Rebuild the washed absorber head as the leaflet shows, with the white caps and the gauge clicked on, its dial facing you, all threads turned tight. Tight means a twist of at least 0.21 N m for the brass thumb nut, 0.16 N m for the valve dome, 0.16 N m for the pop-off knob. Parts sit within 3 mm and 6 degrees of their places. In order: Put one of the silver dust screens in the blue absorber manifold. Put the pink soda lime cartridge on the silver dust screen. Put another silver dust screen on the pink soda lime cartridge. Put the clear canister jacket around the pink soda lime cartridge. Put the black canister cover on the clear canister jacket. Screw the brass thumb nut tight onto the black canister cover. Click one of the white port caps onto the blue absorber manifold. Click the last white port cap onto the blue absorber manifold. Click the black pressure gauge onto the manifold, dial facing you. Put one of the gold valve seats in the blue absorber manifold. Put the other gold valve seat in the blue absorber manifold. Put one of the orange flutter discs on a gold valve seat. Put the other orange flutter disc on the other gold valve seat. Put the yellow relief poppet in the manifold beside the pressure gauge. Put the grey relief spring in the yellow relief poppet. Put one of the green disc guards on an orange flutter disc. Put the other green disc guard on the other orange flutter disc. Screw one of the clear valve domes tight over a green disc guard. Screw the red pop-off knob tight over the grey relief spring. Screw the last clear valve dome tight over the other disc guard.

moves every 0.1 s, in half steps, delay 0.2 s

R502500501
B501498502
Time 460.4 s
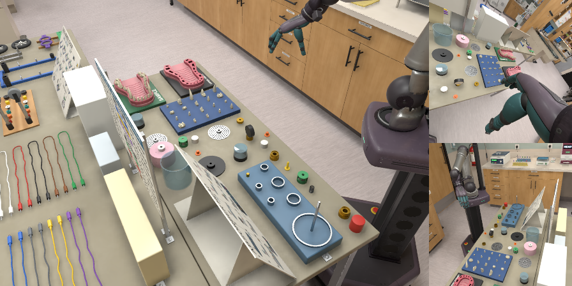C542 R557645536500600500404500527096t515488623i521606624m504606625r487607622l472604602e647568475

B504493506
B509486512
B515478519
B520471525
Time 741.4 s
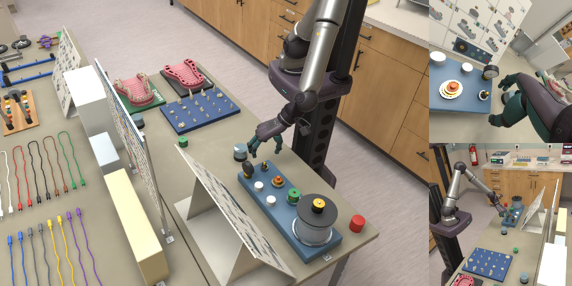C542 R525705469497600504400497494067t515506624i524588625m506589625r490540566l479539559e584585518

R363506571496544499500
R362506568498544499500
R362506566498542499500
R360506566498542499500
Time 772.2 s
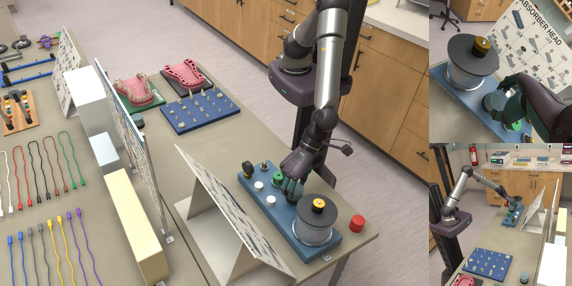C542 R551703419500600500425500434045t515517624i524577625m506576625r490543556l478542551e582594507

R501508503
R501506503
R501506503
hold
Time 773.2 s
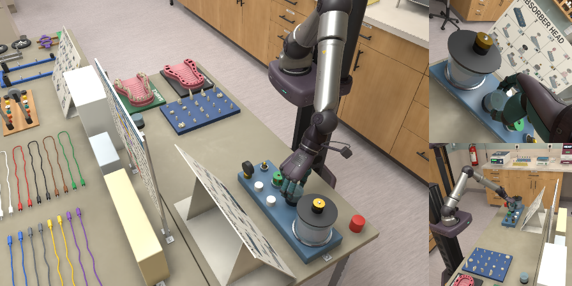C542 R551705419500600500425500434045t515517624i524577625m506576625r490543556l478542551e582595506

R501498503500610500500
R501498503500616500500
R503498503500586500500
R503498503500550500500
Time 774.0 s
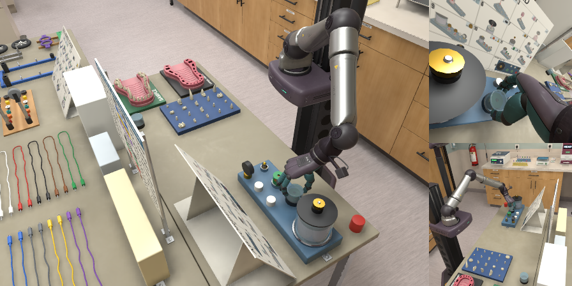C542 R552705419500600500400500497045t515517624i524576625m506576625r490543556l478542551e589606498

Rt501512498i499494499m500495499
R501496503t500499500i500499500m500499500
R502494501t500498500i500502500m500502500
R498494499t500496500i500504500m500504500
R492494488t500494500i500506500m500506500r500499502l500499501
R482496476t500495500m500505500r500497503l501497503
R474498457t500498500i500502500r500498506l501498505
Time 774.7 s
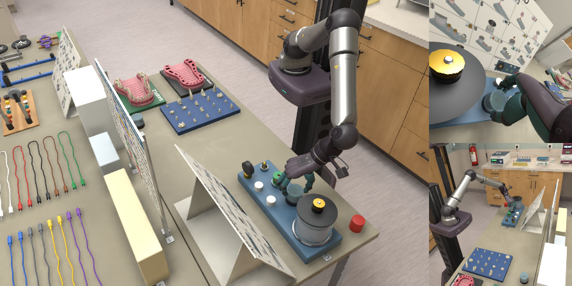C542 R552704419500600500400500497052t515513624i524580625m506580625r490543556l478542551e589606498

R476498447m500501500r500499504
R505500461r500500503l500500502
R539500483t500501500r500500502l500500502
R558498512r500500502
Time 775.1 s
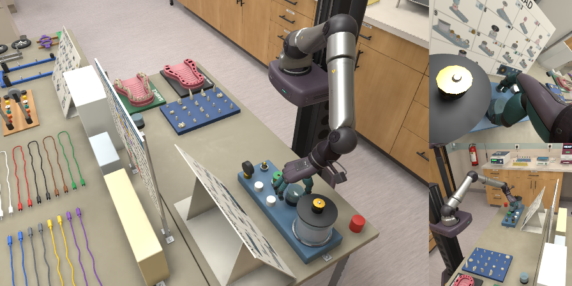C542 R548704412500600500400500497059t515509624i524584625m506583625r490540562l478539556e586612494

R551498533r500500502l501500502
R524498559r500500502
R500498582r500500502l500500502
R494500592m498493499
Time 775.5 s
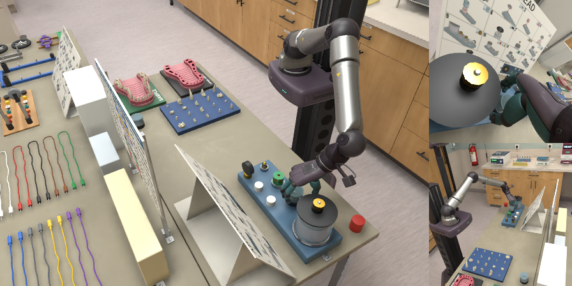C542 R555704414500600500400500497062t515510624i524584625m508589626r490540564l479539558e590609496

R494500586m498491499l500500501
R477500553i499494500
R454498518i499494500m500500501
R443498486i500498500
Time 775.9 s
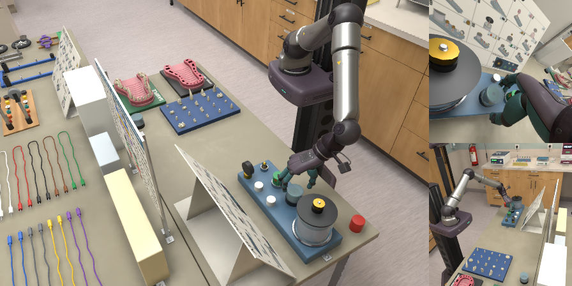C542 R554704426500600500400500497059t515510624i524586625m506582625r490540566l478539559e591601503

R453500467
R486500447i500501500
R514498432
R512498421
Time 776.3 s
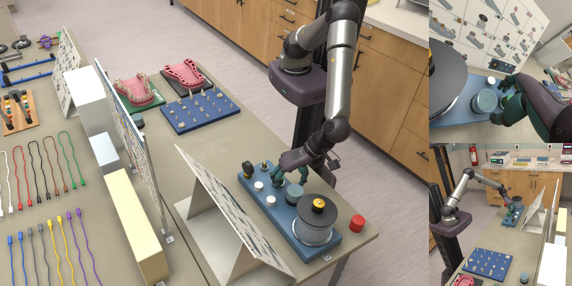C542 R547704424501600500400501497061t510507624i524582625m506583626r490540566l478539559e588603500

R498498424t508508501
R511498451t507508500
R540498481t504506500
R558498512t499500500
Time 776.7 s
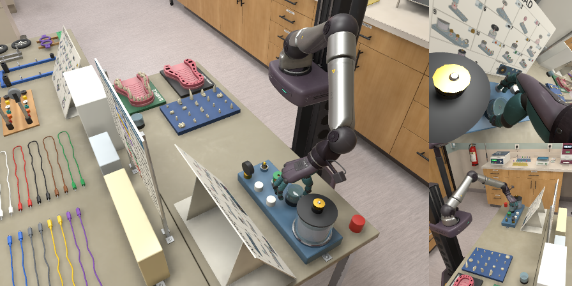C542 R548704412500600500400500497059t515509624i524583625m506583626r490540566l478539559e586612494

R553498534
R526498560t498498500
R503498581m500500499
R494500592m499494499
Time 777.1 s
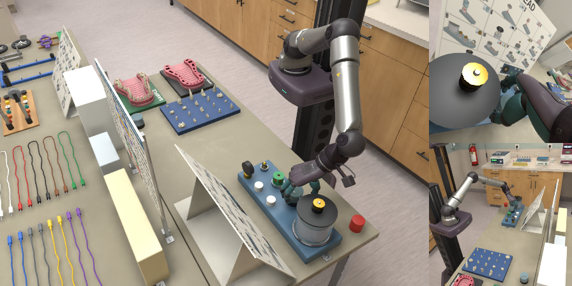C542 R555704413500600500400500497059t516511624i524583625m507587626r490540566l478539559e590609496

R494500586m499491498e504450540
R477500553i499494500m499495499e490472520
R454500518i499494500m500499500e476492501
R443500486i500498500m500501501
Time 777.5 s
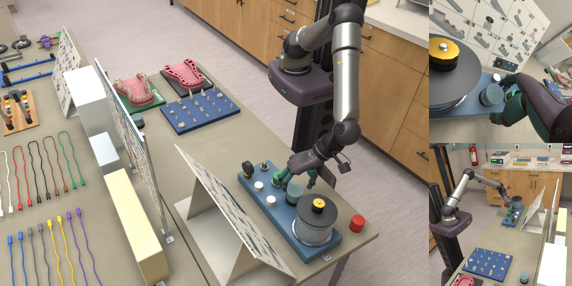C542 R554704426500600500400500497059t515511624i524585625m506583625r490540566l478539559e591601503

R453500467i500501500
R486498447i500501500
R512498432
R512498421
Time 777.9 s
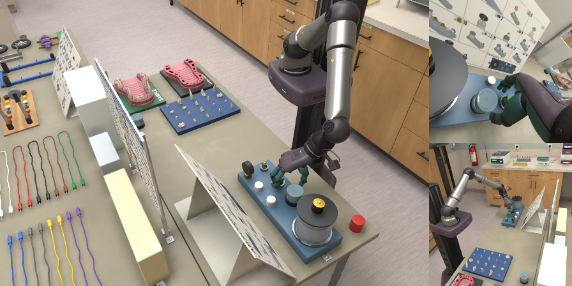C542 R547705425500600500400500497060t513508624i524583625m506583625r490540566l478539559e587603500

R498498424t508508501
R511498451t506508501
R540498481
R558498512t499500500
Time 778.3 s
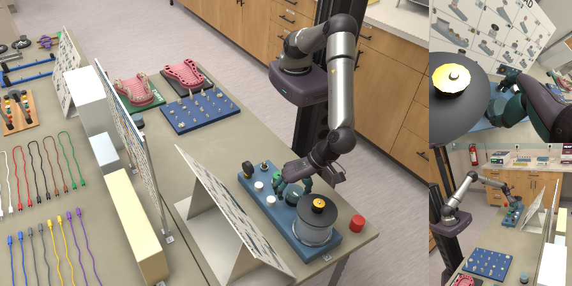C542 R548705412500600500400500497057t516511624i524583625m506583625r490540566l478539559e586612494

R554498532
R526498560
R503498581t499499500
R496500593
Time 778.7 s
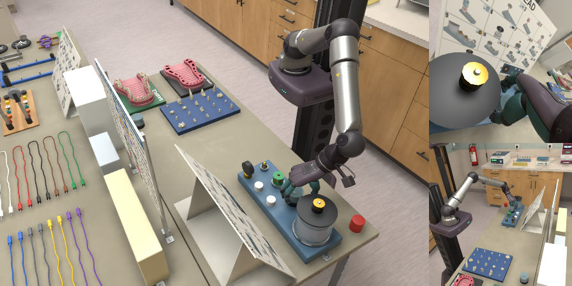C542 R555705413500600500400500497059t516511624i524583625m507587626r490540566l478539559e590610496

R496500587m498491499
R477500553i499494500
R452500518i499493501m500499500
R443498486i500498500m501501500
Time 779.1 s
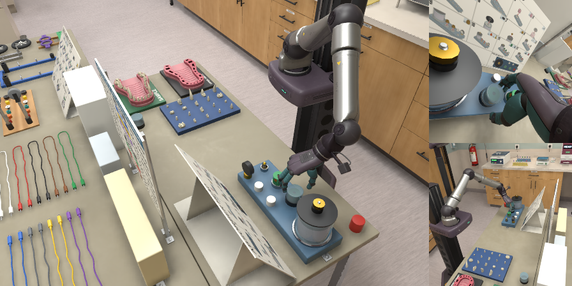C542 R554705426500600500400500497059t515510625i524586625m506582625r490540566l478539559e591601503

R453500467i500501500
R486498447m500501500
R512498432i500501500
R512498421t505504500
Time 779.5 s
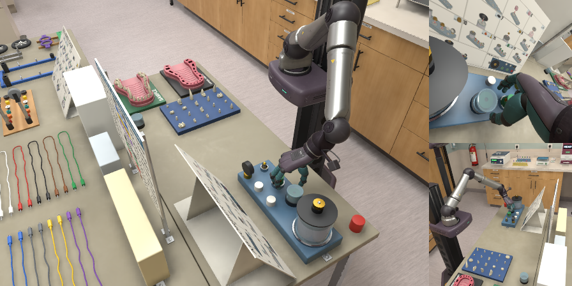C542 R547705424501600500400501497061t510507624i524583625m507583625r490540566l478539559e587604500

R498498424t508507501
R511498451t507508500
R540498481t504506500
R558498512t500501500
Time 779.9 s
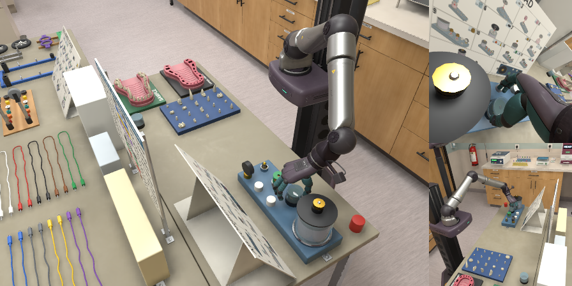C542 R548705412500600500400500497059t515509624i524583625m506583625r490540566l478539559e586612494

R554498532t498498500
R526498560
R503498581
R494500592
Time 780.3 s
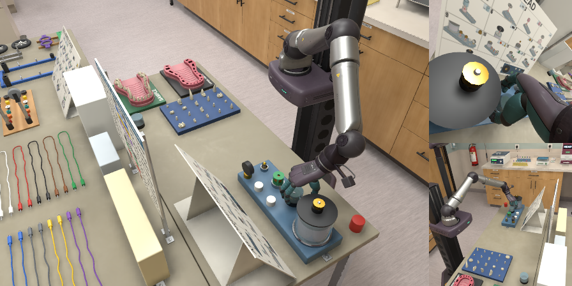C542 R555705414500600500400500497060t516511624i524583625m508589626r490540566l478539559e590610496

R494500586t499500500m498491499
R477500553i499494500m499495500
R454500518i499494500m500499500
R443498486i500498500m501501500
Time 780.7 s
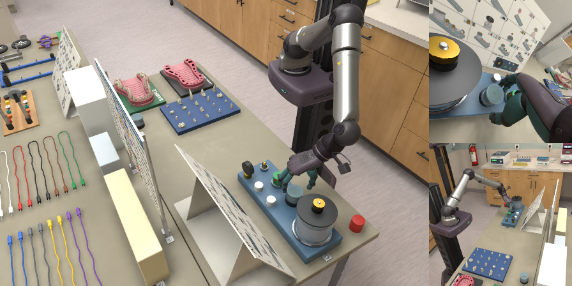C542 R554705427500600500400500497058t515510624i524584625m506582625r490540566l478539559e592601503

R454500469
R495498459i500501500m500501500
R529498458
R539498466t505503500
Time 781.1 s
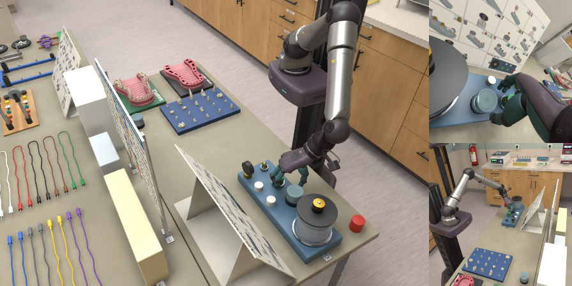C542 R547705425501600500400501497059t513509624i524582625m507583625r490540566l478539559e588604500

Rt506504501
hold
Rt500500501
Rt499499500
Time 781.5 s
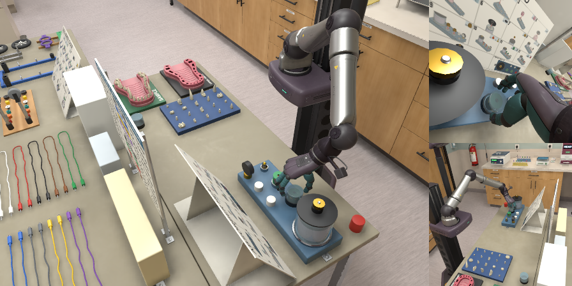C542 R552705419500600500400500497057t516511625i524583625m506583625r490540566l478539559e590606498

hold
R495498496
R487498484
R478500468
R472500450
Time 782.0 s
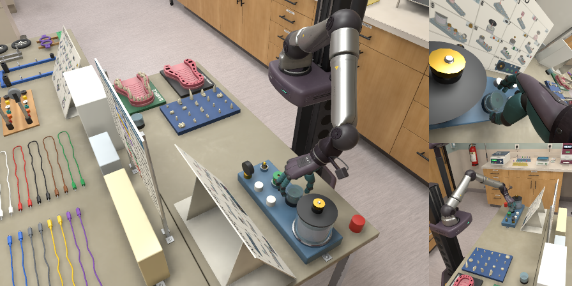C542 R551705418500600500400500497058t515510625i524583625m506583625r490540566l478539559e589607498

R489500451
R521498469
R550498498e515506500
R558498523
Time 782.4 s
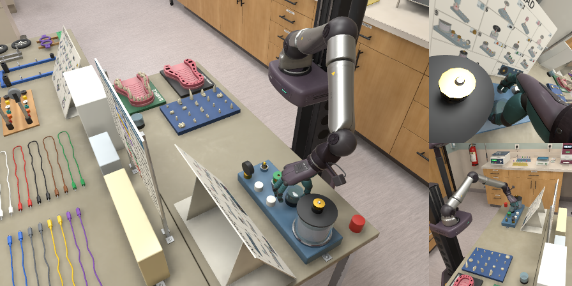C542 R549705411500600500400500498058t515510625i524583625m506583625r490540566l478539559e586613493

R540498546
R513498572
R497500589
R496500593m498492500
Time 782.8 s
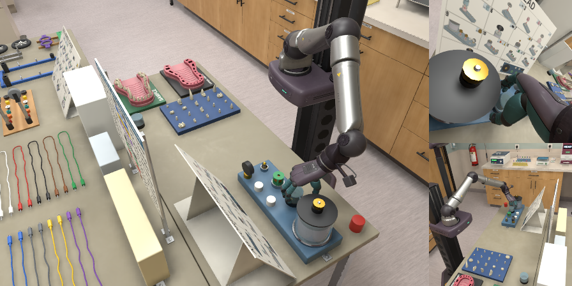C542 R555705414500600500400500497061t515510625i524583625m507589625r490540566l478539559e590609497

R487500570i499495500m499492500
R465500536i499493500m500498500
R446500500i499495500m500501500
R444500478i500499500
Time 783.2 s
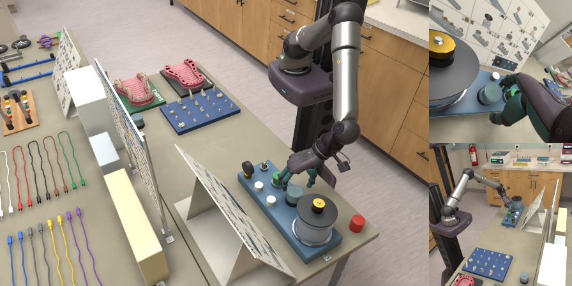C542 R554705427500600500400500497058t515510625i524584625m506582625r490540566l478539559e591601503

R467500457i500501500
R503498439
R514498426
R504496418t508506500i500501500
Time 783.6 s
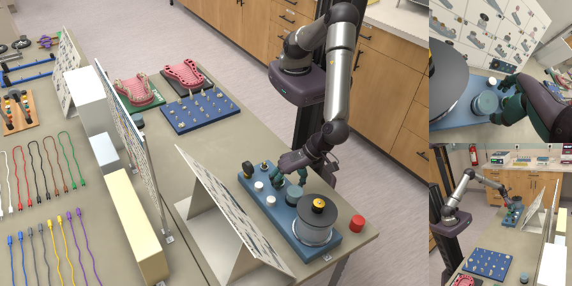C542 R547706422501600500400501497063t508505624i524582625m506583625r490540566l478539559e587605499

R501498436t508508500
R527498465t505508500
R552498499t501503500
R560498522t498499500
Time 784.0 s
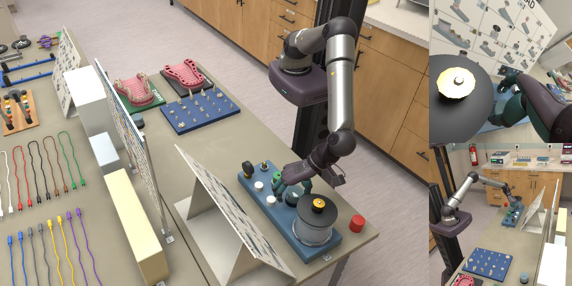C542 R548705411500600500400500497057t517511624i524583625m506583625r490540566l478539559e586613493

R540498546
R511498571
R495500588
R496500593m499491499
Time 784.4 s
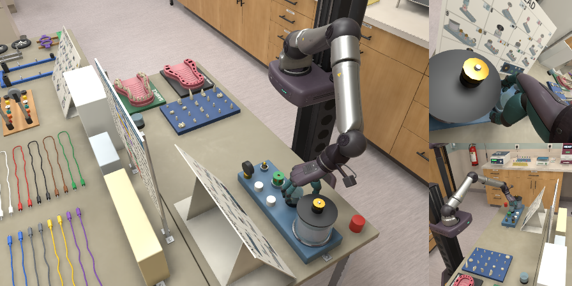C542 R555705414500600500400500497060t515511624i524583625m507589626r490540566l478539559e590609497

R489500571i499495500m499492499
R465500536i499493501m500498500
R446500500m500501500
R445500476i500499500
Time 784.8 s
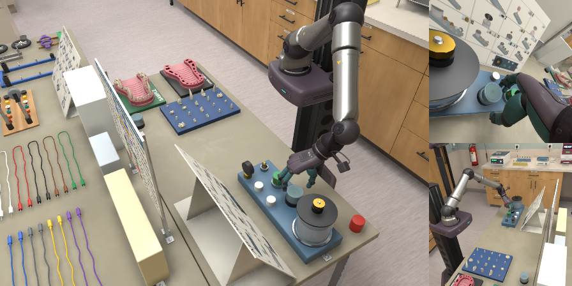C542 R553705428500600500400500497057t515511624i524583625m506581625r490540566l478539559e591601503

R473500464i500501499
R515498456
R537498461i500501500
Rt506503501
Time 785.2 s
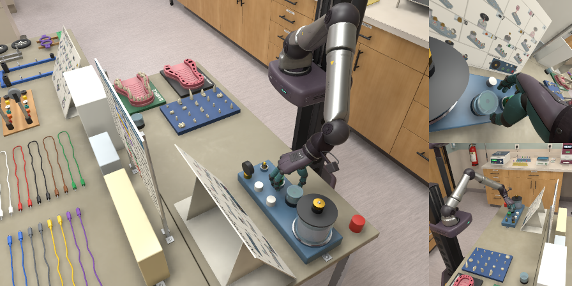C542 R548706423501600500400501497060t510508624i524583625m506583625r490540566l478539559e588604499

R518498488t505503501
Rt501501500
hold
hold
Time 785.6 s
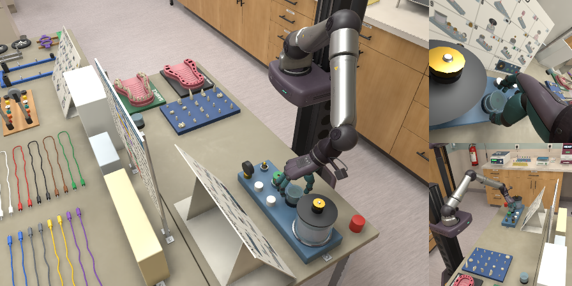C542 R551706419500600500400500497058t516511625i524583625m506583625r490540566l478539559e589607498

R501500503t499505500i500495500m500495500
hold
Rt500505500i500495500m500495500
Rt500504500i500495500m500496500
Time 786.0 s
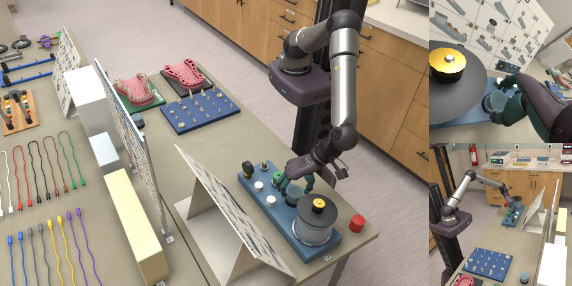C542 R552706419500600500400500497049t515515624i524579625m506578625r490540566l478539559e589607498

Rt500499500i500495500m501500500
R501500503500504500500t500504500i500498500m500498500
R501500503500530500500t501514498i499495499m500494499r500500498l501500498
R501500503500560500500t501523496i499491499m500490498r500500497
R499500502500586500500t502522495i499489498m500490497r500500497l501501497
R499500502500596500500t503523495i499487498m499487497r500500497
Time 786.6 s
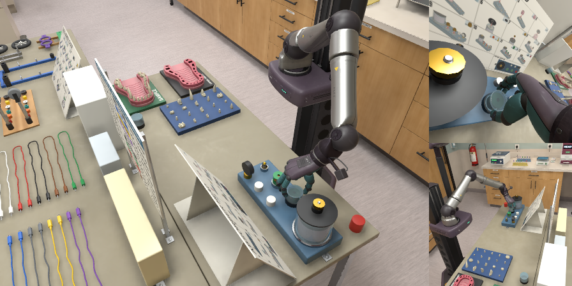C542 R552706419500600500400500510045t514517624i524577625m506577625r490540564l479539558e589610496

R500500504500600500500t505523495r500500497l501500498
R502498505500596500500t507523495r500500497l500500498
R502498505500570500500t509524495i497489498r500500497l500500498
Rt511524495l500500498
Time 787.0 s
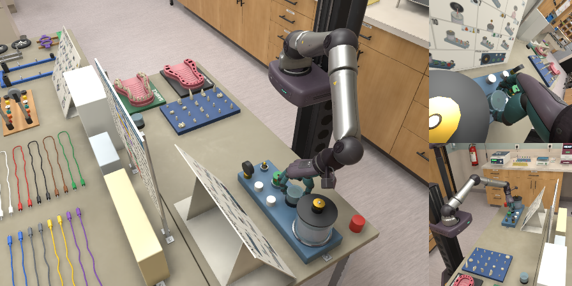C542 R551706419500600499416500554044t510517624i525575625m506577625r490540561l479540555e585624488

R502498505501516498500t516524495m499486496r500501497l500501498
R504498506t519524495l500501498
hold
Rt520524495i496489498m498486496r500501499l500501499
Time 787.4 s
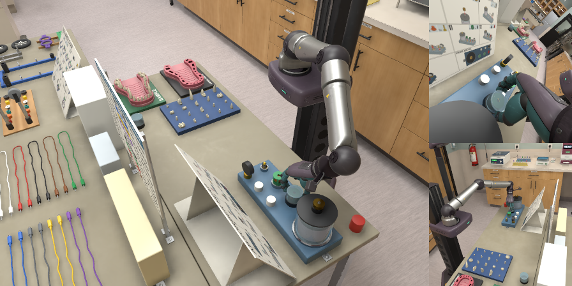C542 R551706419500600500430500571043t507518623i526575625m507577625r490541557l478541552e583629486

Rt510512499i498494499m499493498
R500496504t499500500i500499500m501500500r500500501l500500501
Rt499498500i500502500m501502500r500499501l500499501
R501496503t500496500i500504500m500504500
R501484503t503490500i499510500m500510500r500500502l500500501
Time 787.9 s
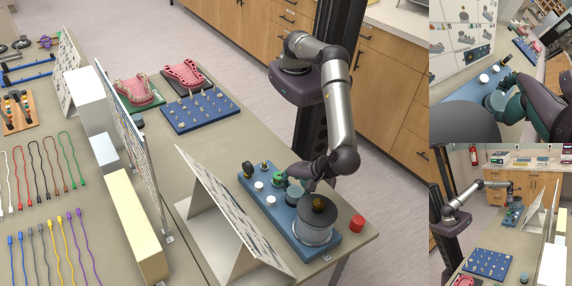C542 R552706419500600500430500572048t506516624i526577625m507579625r490541558l478541552e582629486

R501464503t506487500i498513500m500511500r500500502l501499504
R518452515500494500500t506491501i498509500m499507500r499501504
R549456539500480500500t505497501i499503500m499502500r500500504l500500503
R582476558500466500500r500500504l500500503e564400555
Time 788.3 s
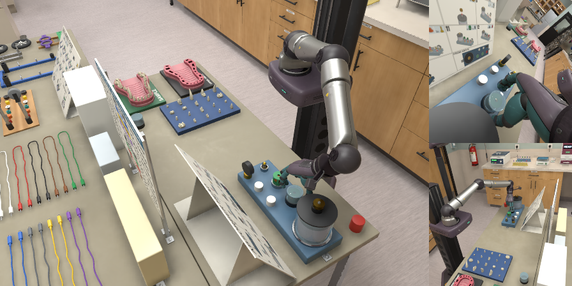C542 R552702419500600500430500572071t511504624i524589625m507590625r490541560l479540555e583627487

R606496570500458500500t502501500r500500502l500500502
R616510554500454500500r500500502
R620518523500452500500r500500502l500500501
R613520480500450500500
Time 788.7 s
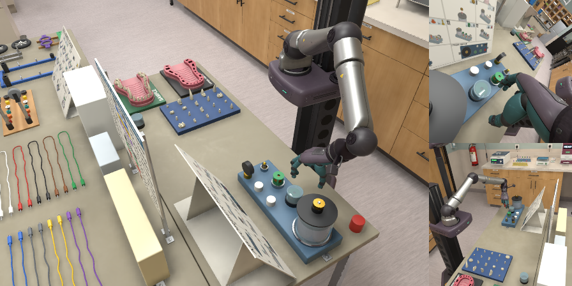C542 R567700428500600500417501556070t514505625i524589626m506590625r490541564l478540558e593611496

R602518443500450500500r500499501
R587518414500450500500l501499501
R579514398500450500500
R573518391500452500500
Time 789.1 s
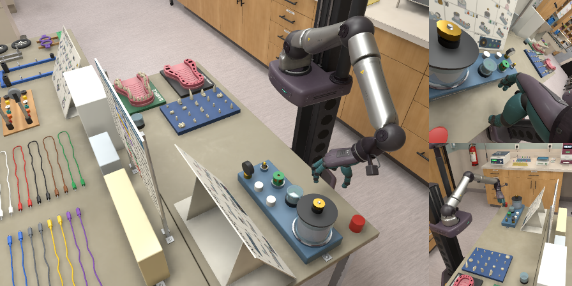C542 R584703422500600500405500531070t515505624i524589626m506590625r490540566l478539559e601615497

R570522392498454499500
R557530411498462499500
R540538436498472499500
R520536465
